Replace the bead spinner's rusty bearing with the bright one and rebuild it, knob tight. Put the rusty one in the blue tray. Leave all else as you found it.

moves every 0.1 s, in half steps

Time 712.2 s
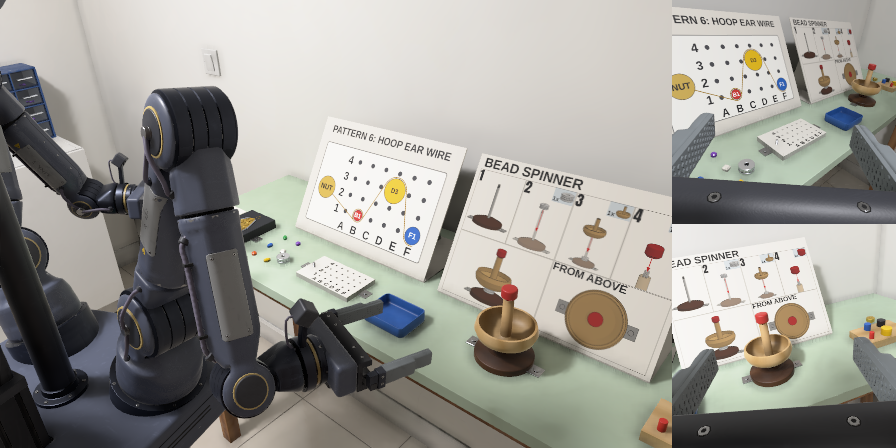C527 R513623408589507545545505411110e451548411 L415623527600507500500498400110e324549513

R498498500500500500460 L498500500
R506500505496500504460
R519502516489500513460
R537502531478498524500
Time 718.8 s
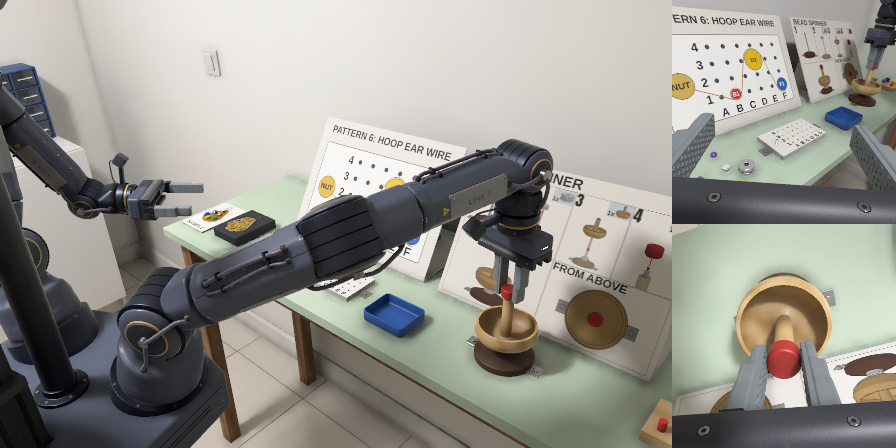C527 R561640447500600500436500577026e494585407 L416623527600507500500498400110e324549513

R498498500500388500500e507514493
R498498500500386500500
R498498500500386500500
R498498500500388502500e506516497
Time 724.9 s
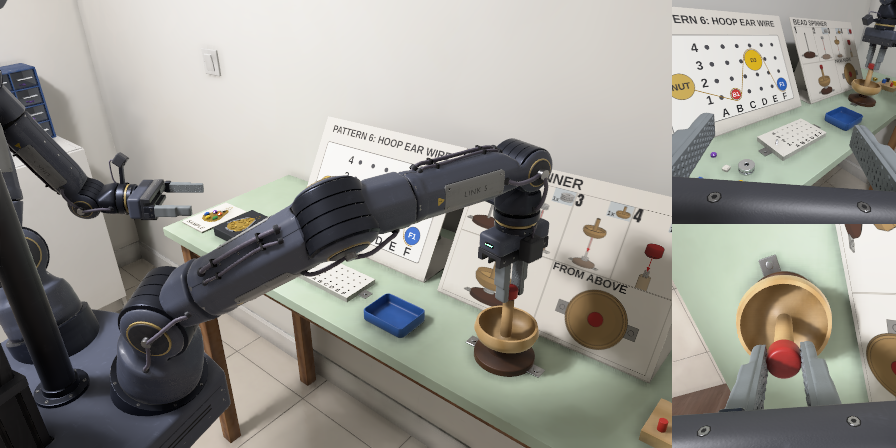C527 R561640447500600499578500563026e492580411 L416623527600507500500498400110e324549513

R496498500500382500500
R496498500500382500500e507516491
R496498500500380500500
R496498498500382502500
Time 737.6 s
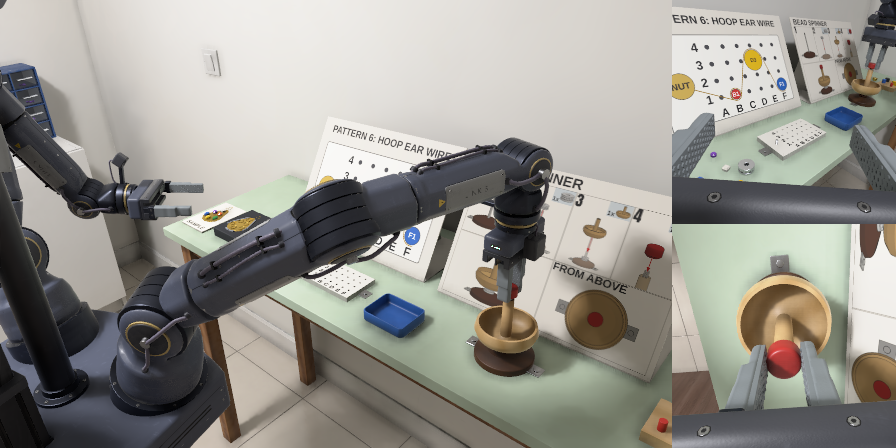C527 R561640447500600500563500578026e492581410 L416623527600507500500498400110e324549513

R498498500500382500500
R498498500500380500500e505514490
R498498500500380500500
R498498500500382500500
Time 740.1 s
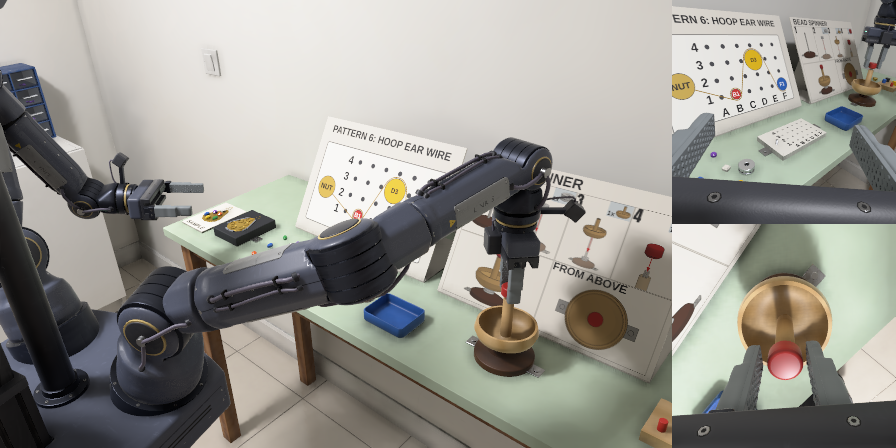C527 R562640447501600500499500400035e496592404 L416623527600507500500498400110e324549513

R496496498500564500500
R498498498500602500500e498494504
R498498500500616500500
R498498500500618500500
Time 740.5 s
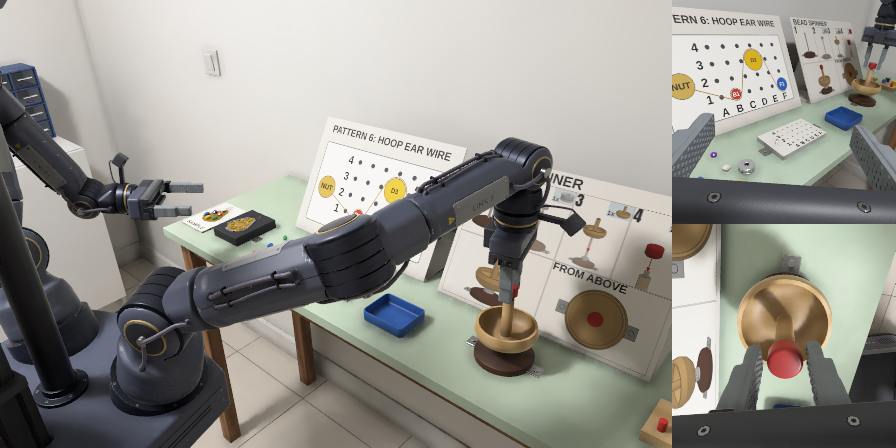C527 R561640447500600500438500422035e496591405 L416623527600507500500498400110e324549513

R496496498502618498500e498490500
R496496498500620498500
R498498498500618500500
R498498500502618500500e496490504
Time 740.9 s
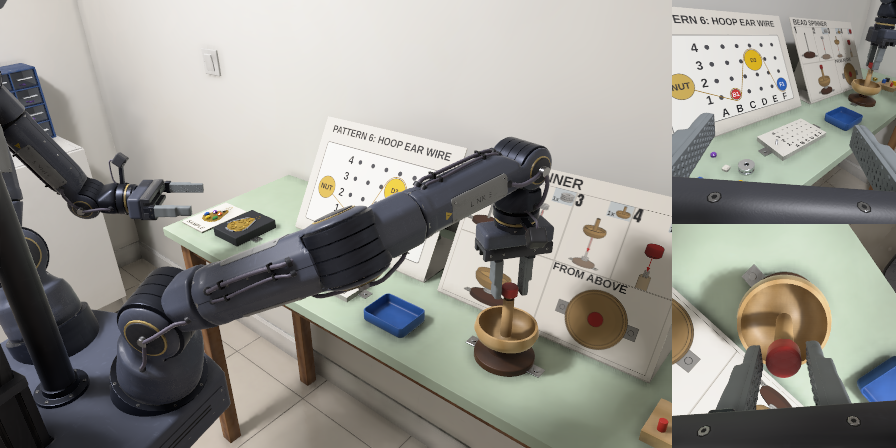C527 R561639447500600499400500497035e495588406 L416623527600507500500498400110e324549513

R498498500502620500500
R498496498500622500500
R496496500500618500500e495488506
R496498500500618500500
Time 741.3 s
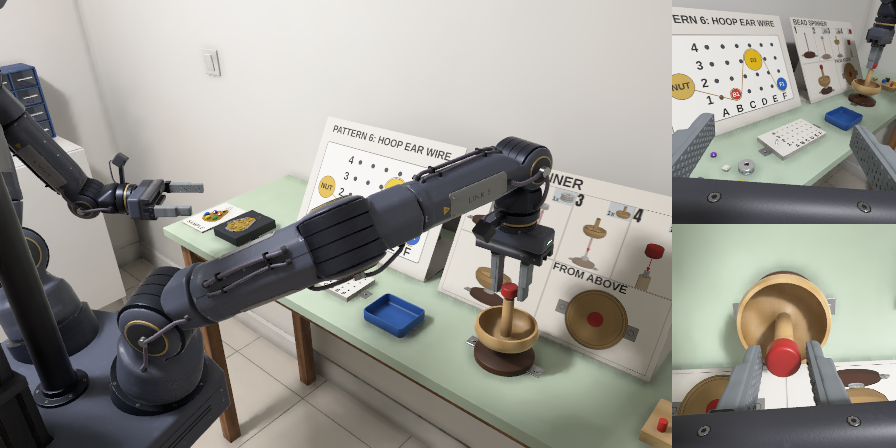C527 R561639447500600500435500576035e494585407 L416623527600507500500498400110e324549513

R498500498500620500500
R498496498502618498500e496490504
R498496500502618498500
R498498498500620500500
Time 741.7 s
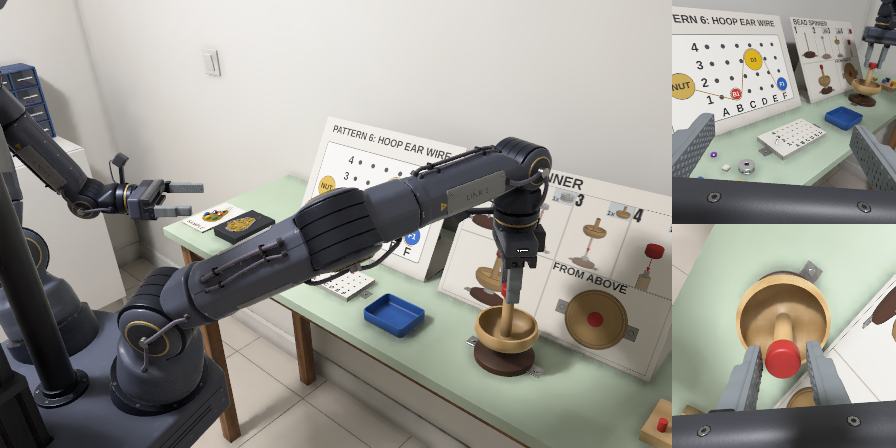C527 R561639447501600500518500598035e493583409 L416623527600507500500498400110e324549513

R496498500500620500500e497490510
R496496500502618500500
R498496498502620500500
R498498500500618500500e497492508
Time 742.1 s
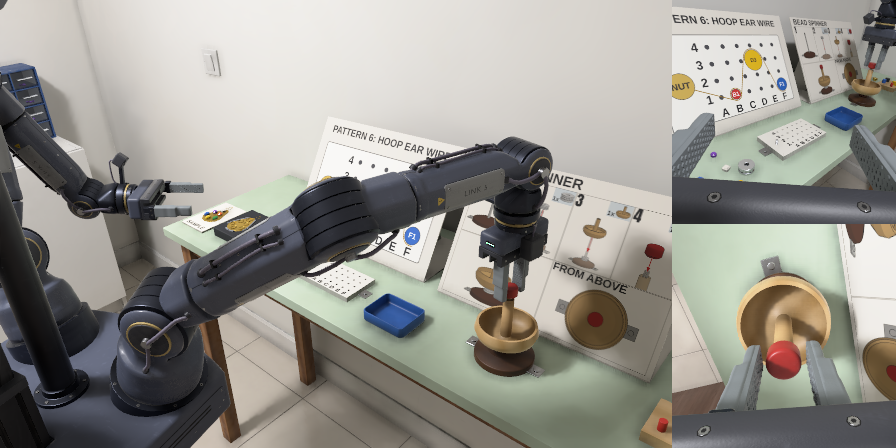C527 R561639447500600500588500548035e492580411 L416623527600507500500498400110e324549513

R498498500500620498500
R498498498500600498500
R496496498502556500500
hold
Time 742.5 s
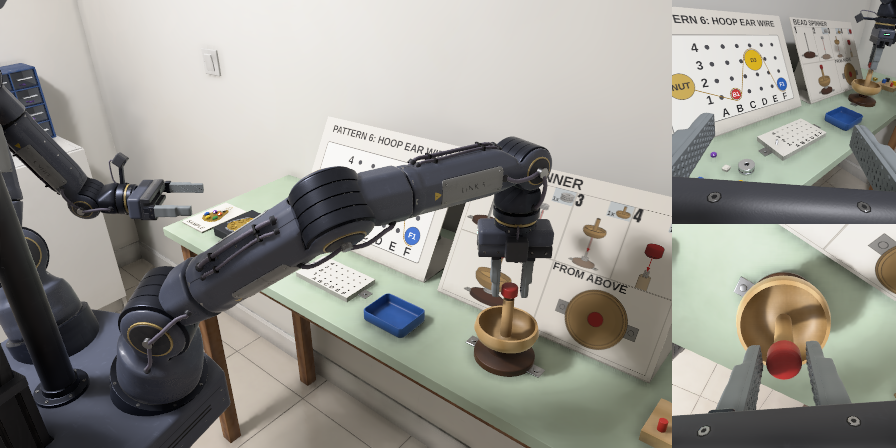C527 R561639447500600500598500482035e491578413 L416623527600507500500498400110e324549513

hold
R498498500
R498498500498500500465
hold
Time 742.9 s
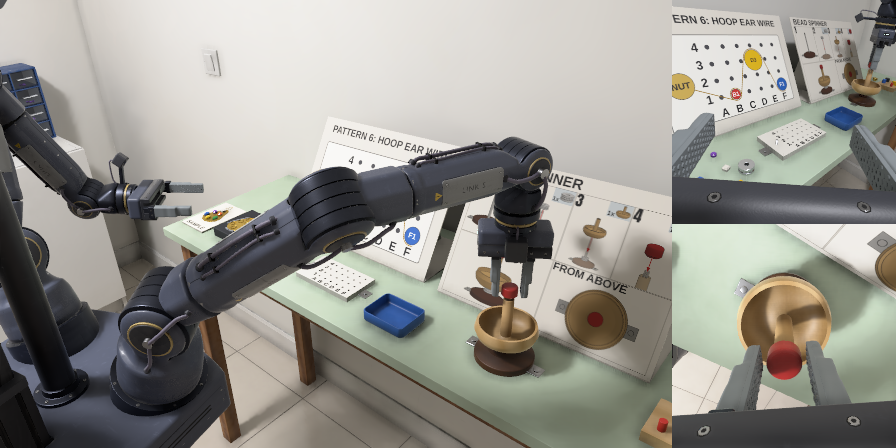C527 R561639447500600500598500481035e491578413 L416623527600507500500498400110e324549513

hold
hold
hold
hold
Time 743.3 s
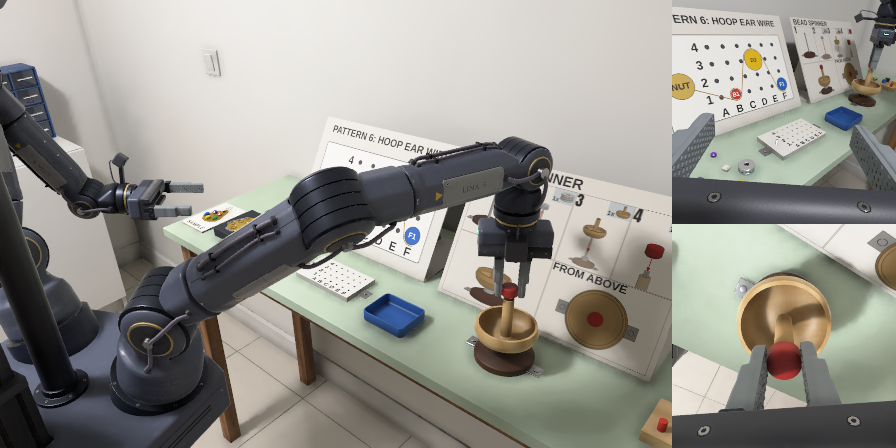C527 R561639447500600499598500481026e491578413 L416623527600507500500498400110e324549513

R498498498500480500500
R498498498500436500500e503510492
R498498498500398500500
R498498498500384500500
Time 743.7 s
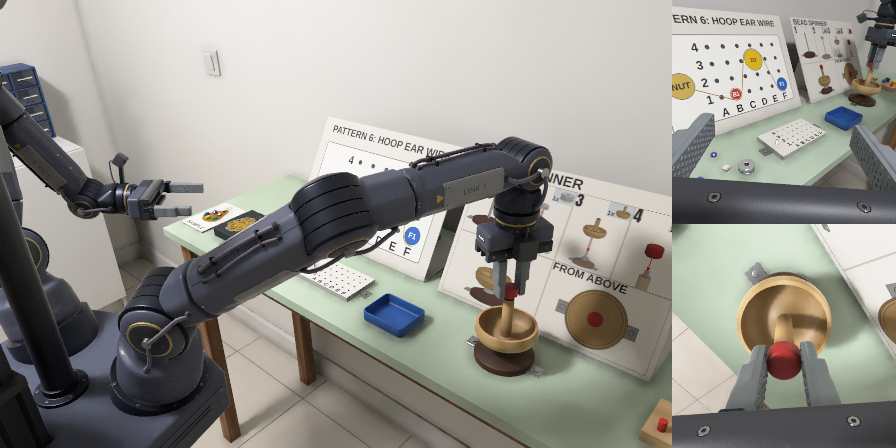C527 R561639447500600499597500522026e491579412 L416623527600507500500498400110e324549513

R498498498500380500500e507514489
R500498500500380500500
R500498500500382500500
R500498500500380500500e507514493
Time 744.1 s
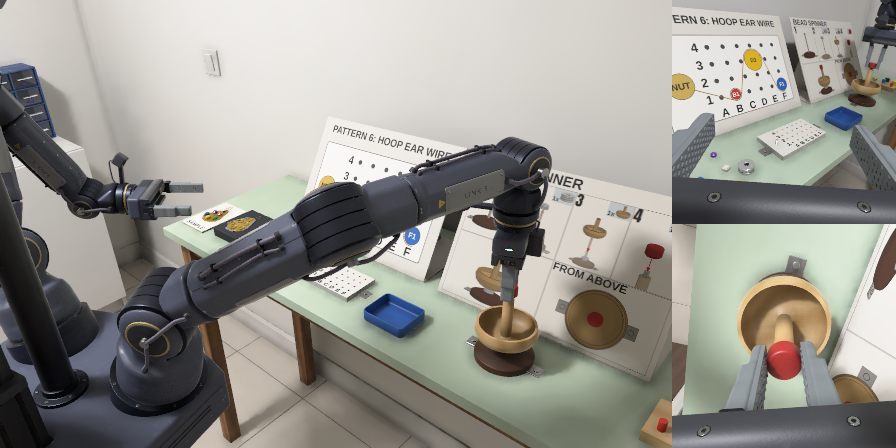C527 R561639447500600500533500594026e492582410 L415623527600507500500498400110e324549513

R500498500500382500500
R500498500498382500500
R500498500498380500500e509516493
R500498500500382500500
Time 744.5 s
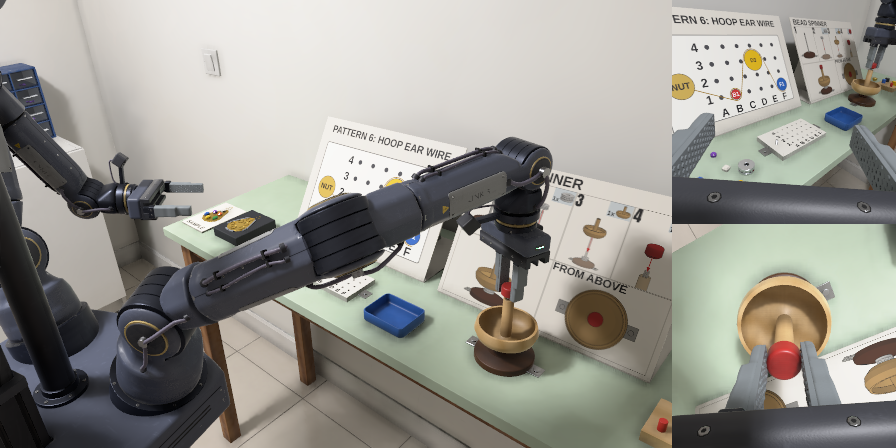C527 R561639447500600500448500585026e494585408 L416623527600507500500498400110e324549513

R500498500500380500500
R500498502500382500500e506516497
R500498502500382500500
R500498502500382500500
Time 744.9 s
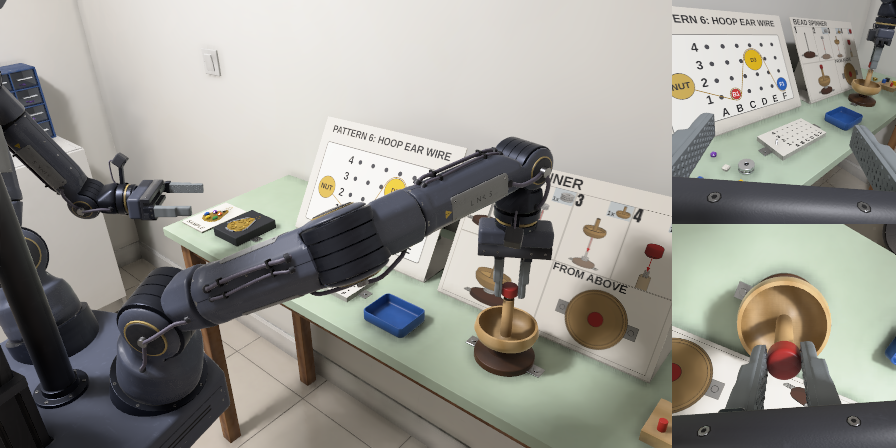C527 R561639447500600499403500524026e495587407 L416623527600507500500498400110e324549513

R498498502500382500500e506514495
R498496502500382500500
R498496502500380500500
R498494502500380500500e506512497
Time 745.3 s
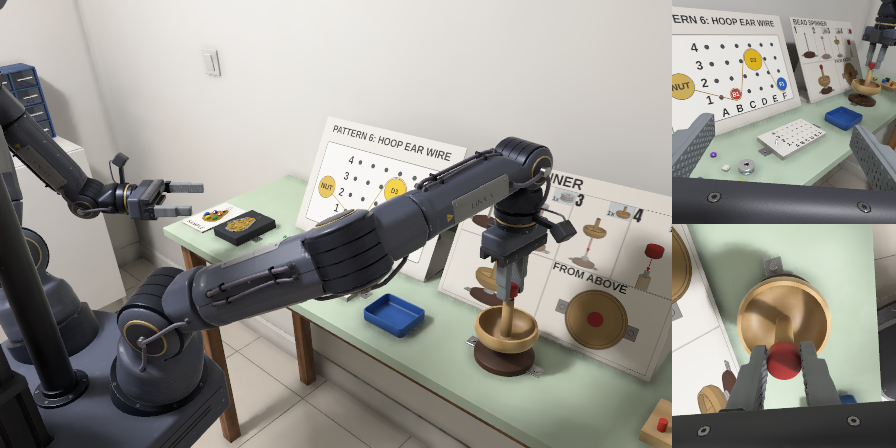C527 R562639447500600499420500440026e495589405 L416623527600507500500498400110e324549513

R498492502500382500500
R496492502500380500500
R496492502500400500500e506510501
R496492500500442500500
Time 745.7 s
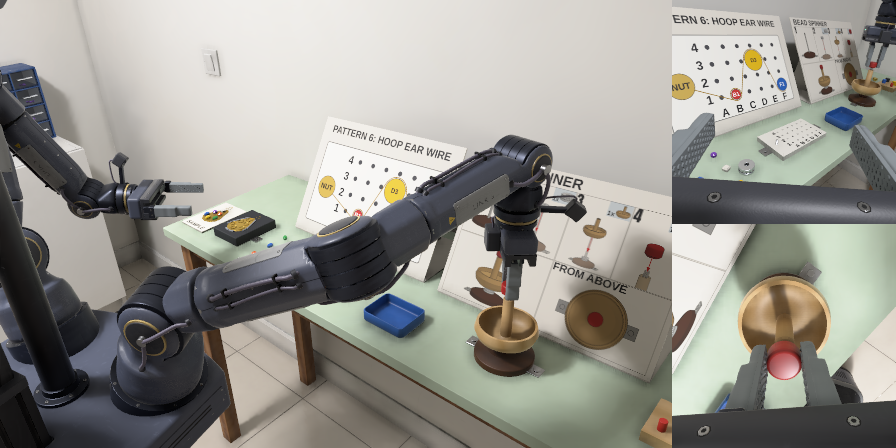C527 R562639447500600500495500400026e496592405 L416623527600507500500498400110e324549513

hold
hold
R498482500
R494468501
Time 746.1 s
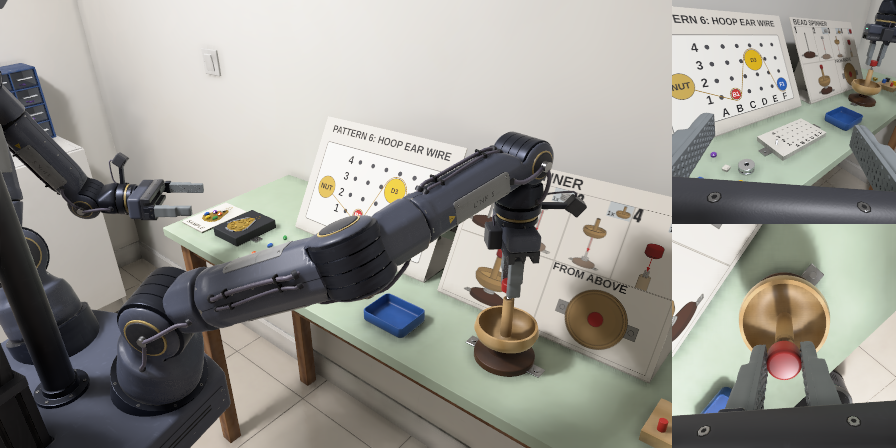C527 R562636447500600500499500400026e496592405 L416623527600507500500498400110e324549513

R478462500500498500500
R456464500500496500500
R424480503500492500500
R400506505500490502500e457470440
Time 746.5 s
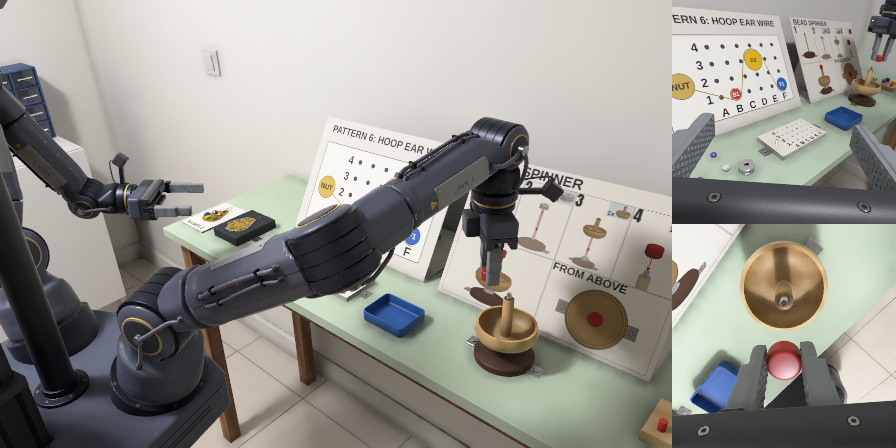C527 R550631448501600500503500400026e491585400 L416623527600507500500498400110e324549513

R400540507500488502500e460488437
R416572505500490502500e473504448
R446598503500492502500e493524462
R474610500502492502500e510542473
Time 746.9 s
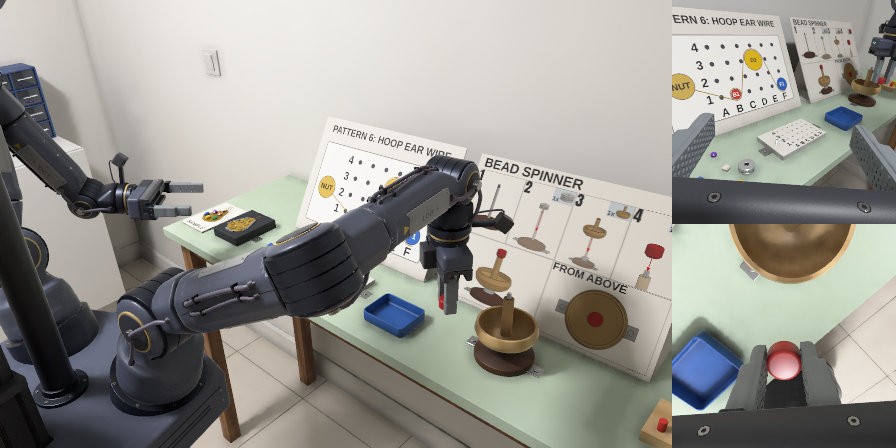C527 R536645448500600499509499400026e485585389 L415623527600507500500498400110e324549513

R490612499502494502500e519550482
R496600500500494500500e519548490
R498574500e516538495
R498550500
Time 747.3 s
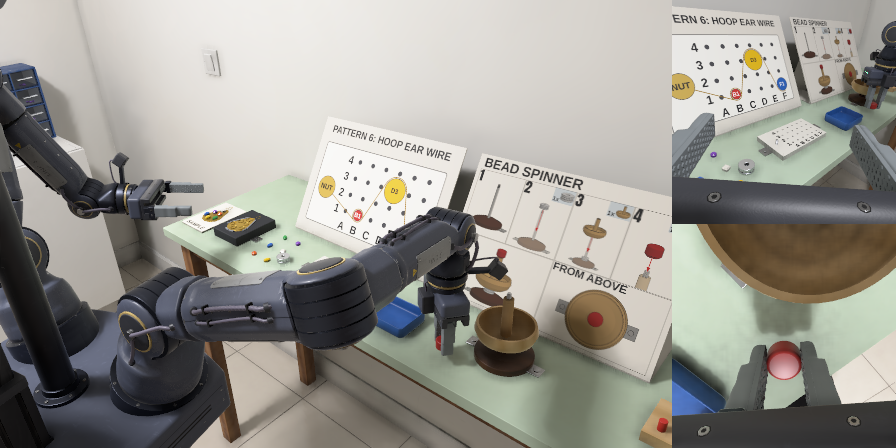C527 R535668449499600500514500401026e489595387 L416623527600507500500498400110e324549513

R498530500
R496520498
R498508498
R498500498
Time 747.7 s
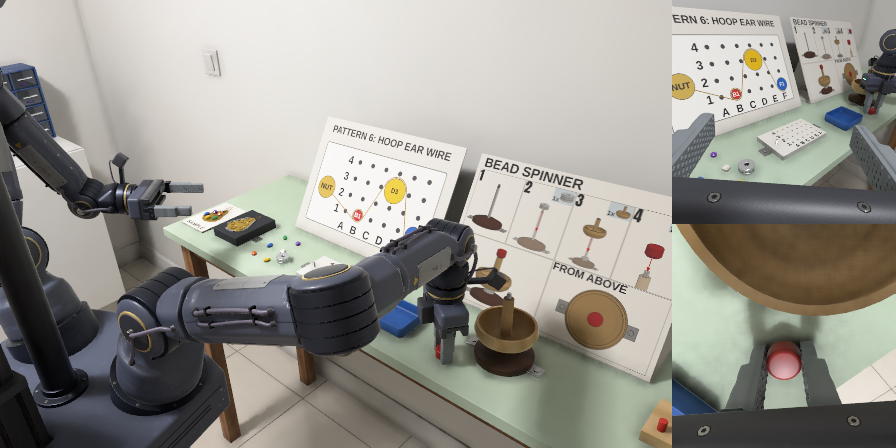C527 R535672448500600500513500401026e490598386 L416623527600507500500498400110e324549514

hold
hold
R498498500500498500520
hold
hold
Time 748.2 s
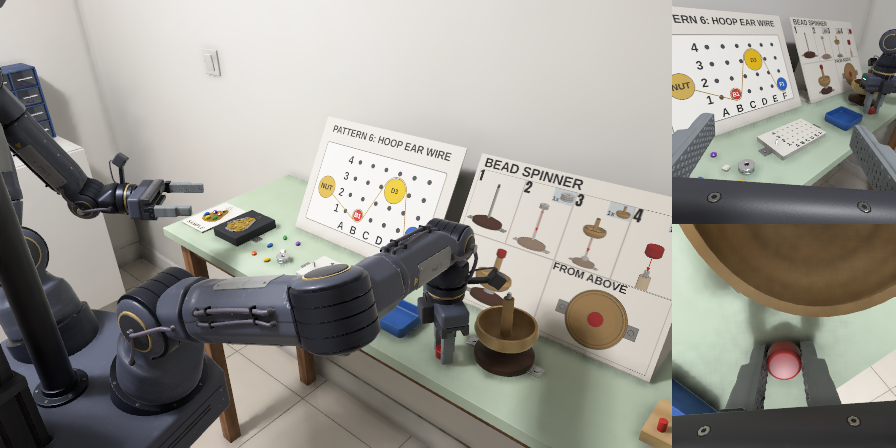C527 R535672449499600500514500401033e490598387 L416623527600507500500498400110e324549514

hold
hold
hold
R498490498
R498476498
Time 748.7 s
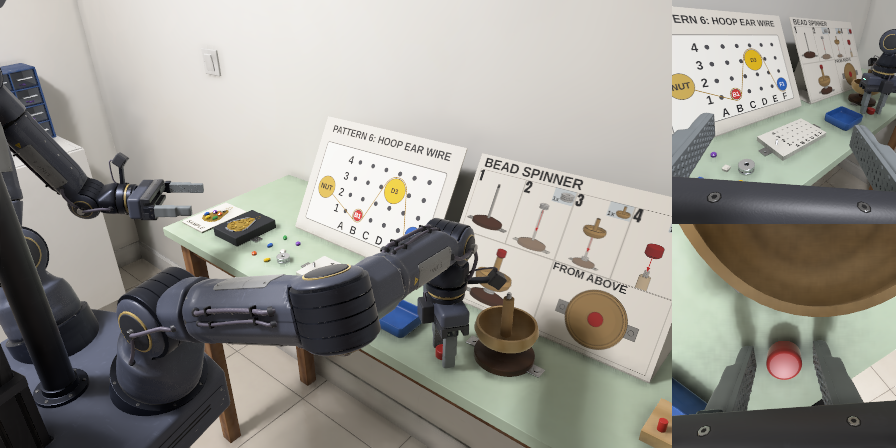C527 R535672449499600500514500401046e490597387 L416623527600507500500498400110e324549514

R496448498501502494500
R496416500503502484500e467452487
R498398498504500472500
R502394496505500461500
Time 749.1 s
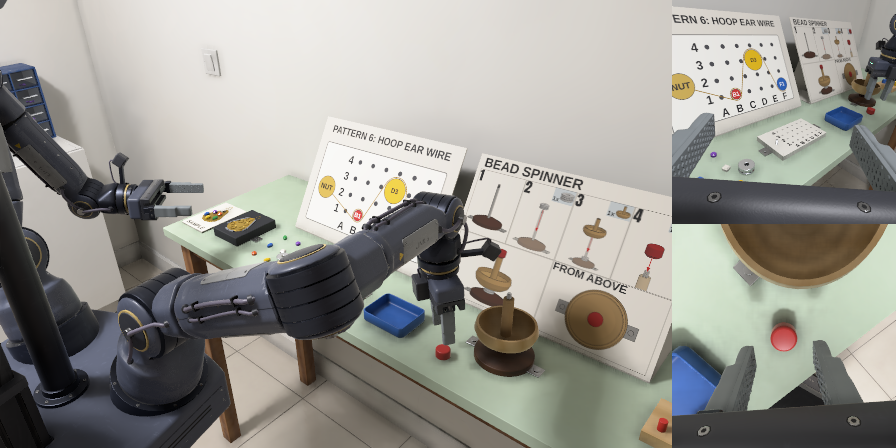C527 R535656448511599501514500401046e483587384 L416623527600507500500498400110e324549513

R518404494506500455500e436438479
R540430493506500453500e452464480
R559462489506502453500e470484482
R571488490506502455500
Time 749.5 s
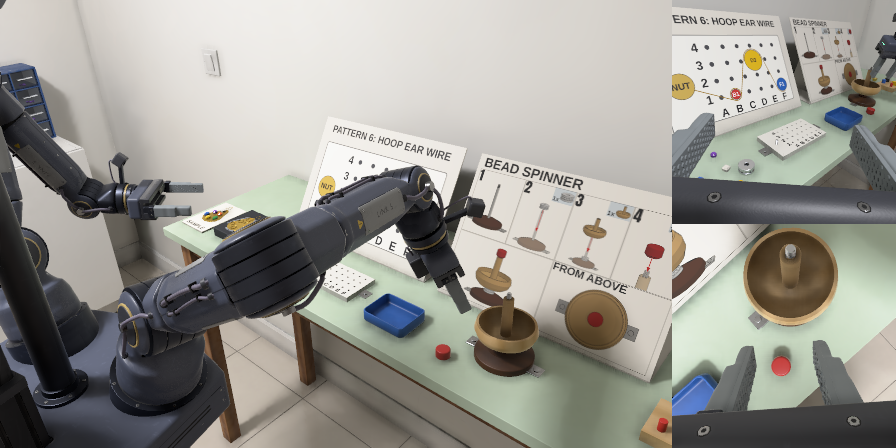C527 R543641447544590505513499401046e473578380 L415623527600507500500498400110e324549513

R572508494505500465500
R562522499503500484500
R554530503
R553534505
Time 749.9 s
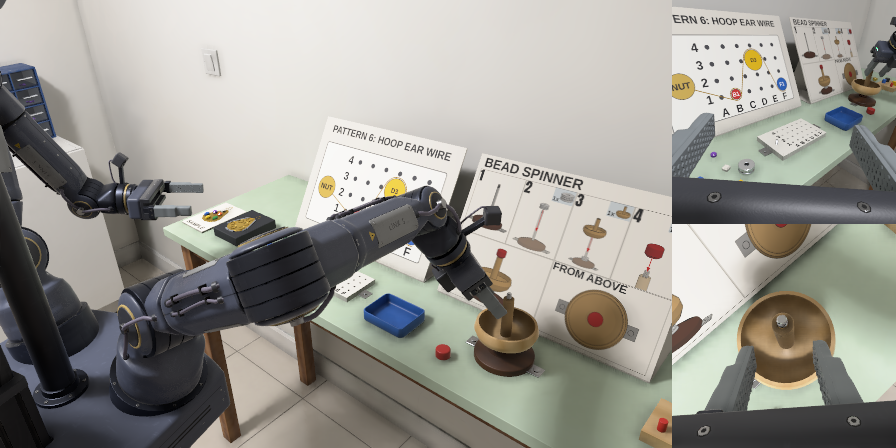C527 R557645447557582507512500401046e477582381 L416623527600507500500498400110e324549513

R545532504e537540511
R534524503
R520514502
R506504501
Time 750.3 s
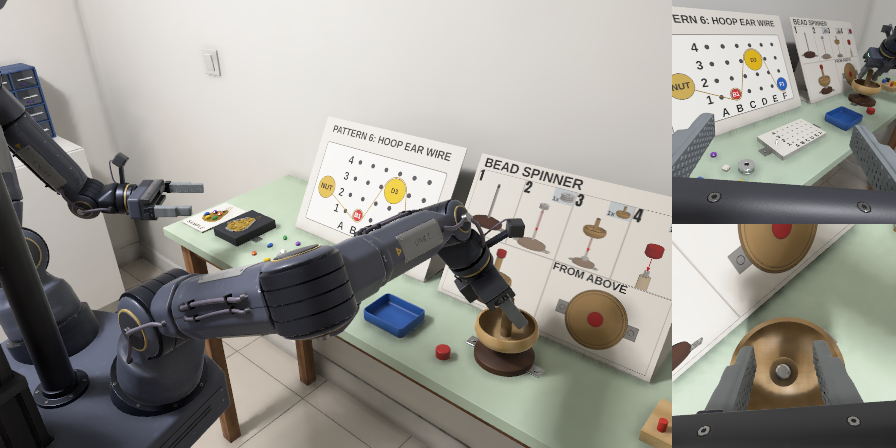C527 R565651447557582507512500401046e484589383 L416623527600507500500498400110e324549513

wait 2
R498498498
hold
R498498498500500500460
R496496500500500500460
R496496500500500500460
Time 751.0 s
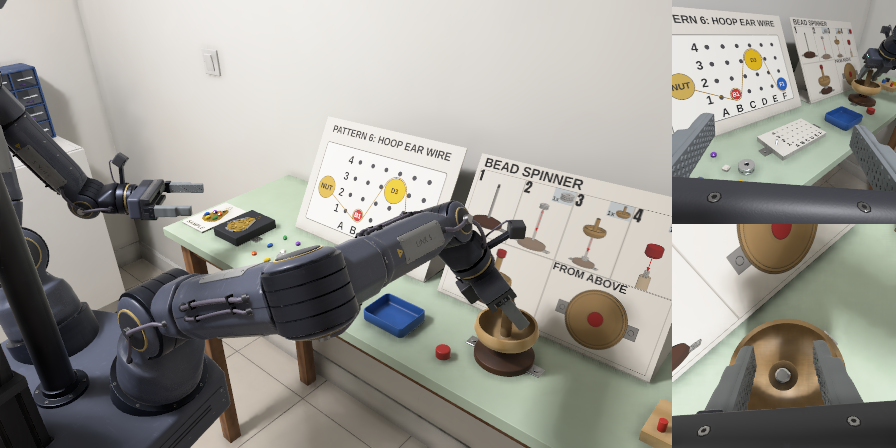C527 R566651447557582507512500401046e484589384 L416623527600507500500498400110e324549513

hold
R498498498500500500461
hold
hold
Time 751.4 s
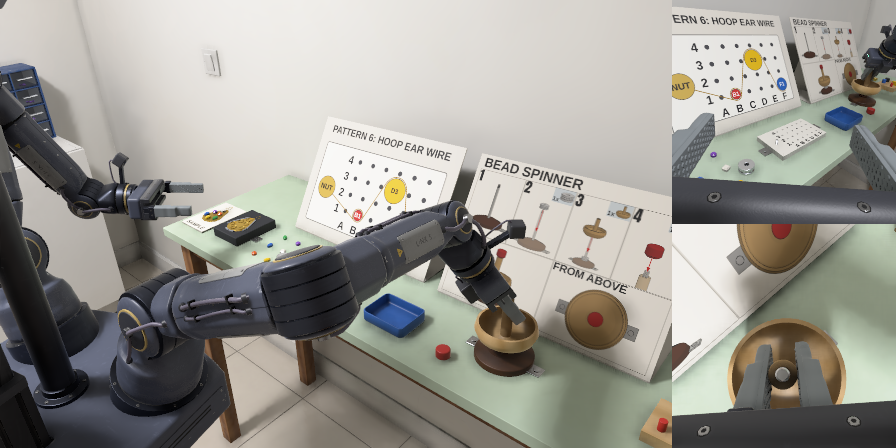C527 R566651447557582507512500401018e484589384 L416623527600507500500498400110e324549513

hold
R498488500
R498474500
R498448500
R498422500e486474503
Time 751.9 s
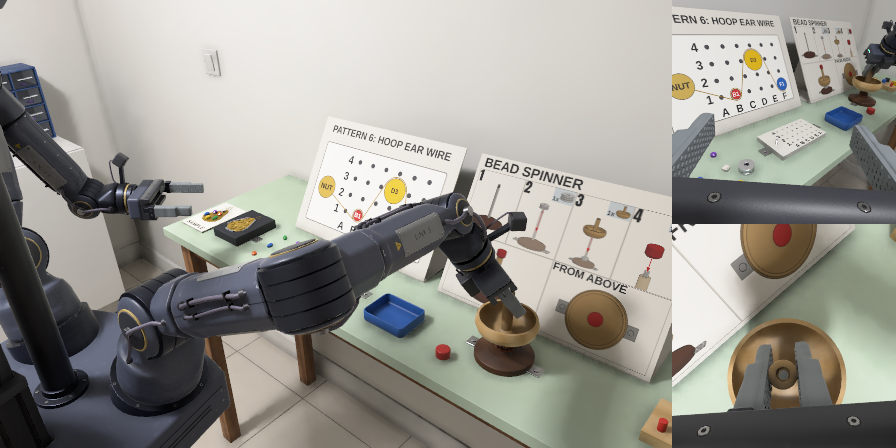C527 R566648447557582507512500401018e482586384 L416623527600507500500498400110e324549513

R498404500e482470504
R498400500e481466508
R498400496e483468512
R499400494e485472511
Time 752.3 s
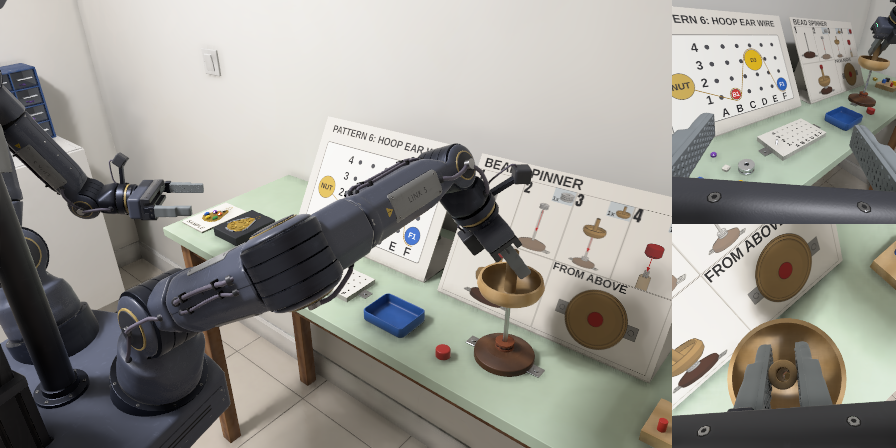C527 R566628447557582507512500401018e479579386 L416623527600507500500498400110e324549513

R511426469500506498500
R532460429500516498500
R547490396502524500500
R550508385502528500500e503518484
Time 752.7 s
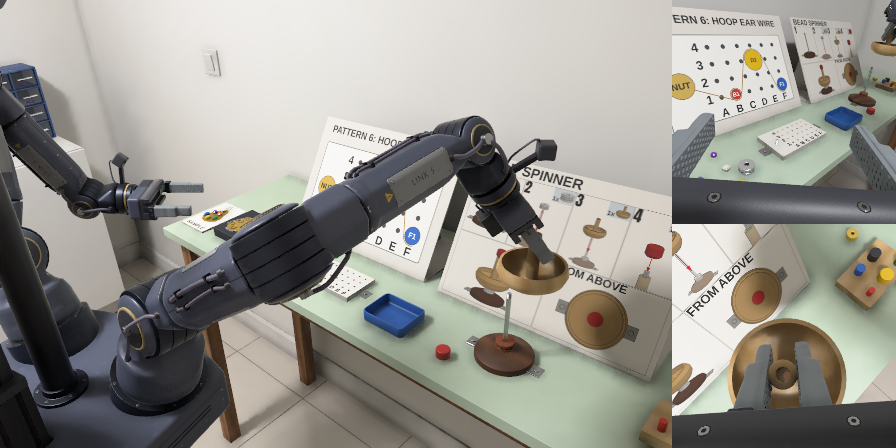C527 R572616434557582502502500400018e477578386 L416623527600507500500498400110e324549513

R547530392500528498500e509526483
R538560410498526498500e513532483
R527588439500522498500e515536483
R513608467500516498500e515538485
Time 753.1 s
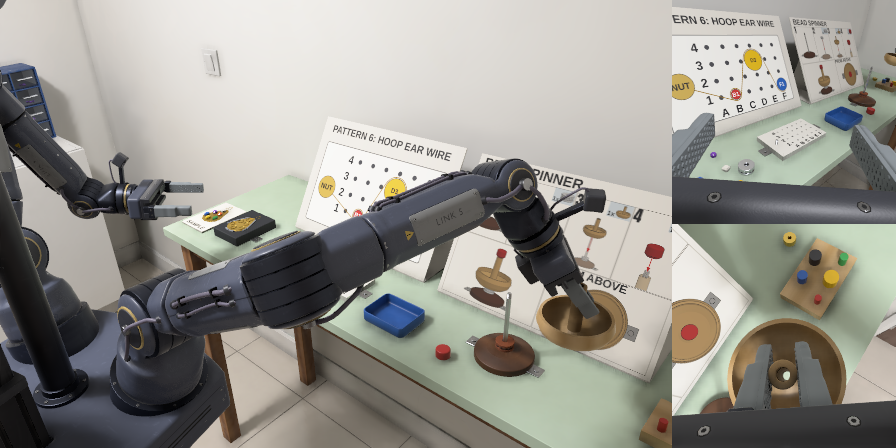C527 R581628415557582491483500401018e480584382 L416623527600507500500498400110e324549513

R501614488500510500500e515538489
R496614498500510500500e517540492
R496596500500508500500e518538494
R496572500500506500500e514530497
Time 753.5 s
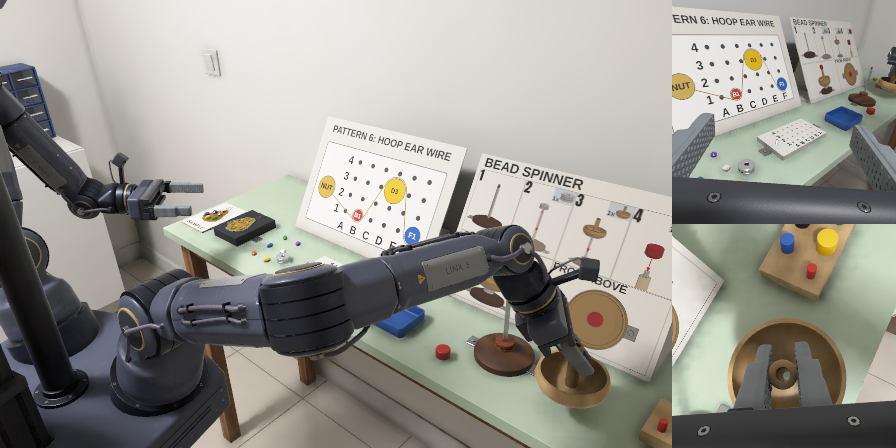C527 R582653413556582486476500403018e483593380 L416623527600507500500498400110e324549513

R496544498e510522497
R498528500
R498516500
hold
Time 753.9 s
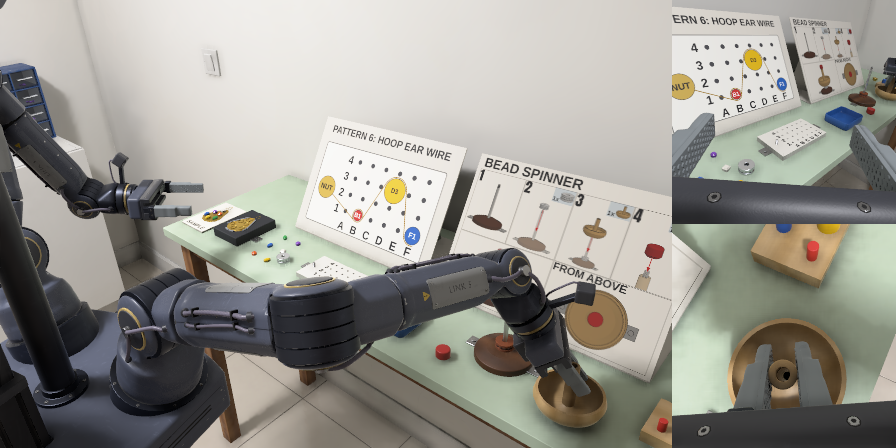C527 R582660413556582485475500403018e485596379 L416623527600507500500498400110e324549513

hold
R496500498500500500533
hold
hold
hold
